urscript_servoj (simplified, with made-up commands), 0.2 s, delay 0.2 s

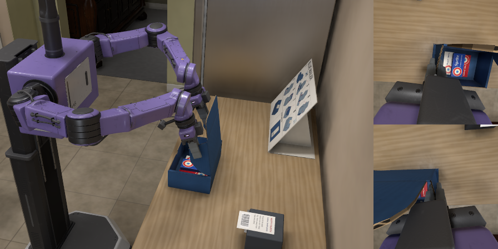R joints 104 32 75 92 -70 -85 79, 594 -105 170, 32 3 -95, 12 -99 1, 7. L joints 99 39 81 100 -81 -86 85, 589 123 168, 42 -2 -91, -8 -100 -1, 7. Torso joints 736. Base. Camera 781 -1257 1031, -16 83 -54, 98 21 3
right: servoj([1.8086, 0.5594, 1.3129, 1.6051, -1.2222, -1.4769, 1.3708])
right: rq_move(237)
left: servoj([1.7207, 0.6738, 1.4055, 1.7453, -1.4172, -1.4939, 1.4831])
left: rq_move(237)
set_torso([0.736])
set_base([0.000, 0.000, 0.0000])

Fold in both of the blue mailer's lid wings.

right: servoj([1.8173, 0.6078, 1.2270, 1.8518, -1.5967, -1.3716, 1.8107])
right: rq_move(255)
left: servoj([1.7036, 0.6884, 1.3215, 1.9490, -1.7684, -1.4920, 1.9378])
left: rq_move(255)
set_base([0.000, 0.000, -0.0005])
